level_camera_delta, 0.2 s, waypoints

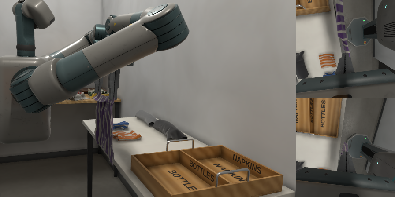R -126 164 1049, -4 100 -2, -92 -5 -40, 2. L -221 175 1273, -5 100 -3, -92 -5 -40, 2. Base. Camera 445, 1 16 99, 100 -4 0

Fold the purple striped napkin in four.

R500500500500500500498 L500500500500500500503 B500500500
